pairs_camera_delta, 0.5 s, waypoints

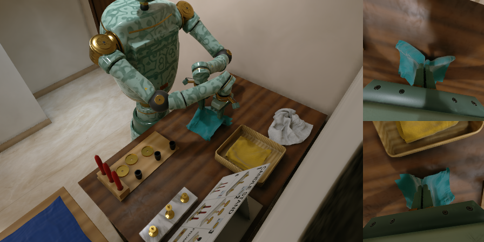R 191 -25 1120, 3 68 73, -68 55 -49, 2. L 105 -73 1170, 9 73 68, 67 -55 50, 2. Base. Camera 897, -2 -69 -72

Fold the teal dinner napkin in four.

R: position x=-2 y=-17 z=-24 rotation rx=+0.1 ry=+1.4 rz=+1.4 grip=+1 | L: position x=+2 y=-20 z=-22 rotation rx=-0.1 ry=+1.7 rz=+1.0
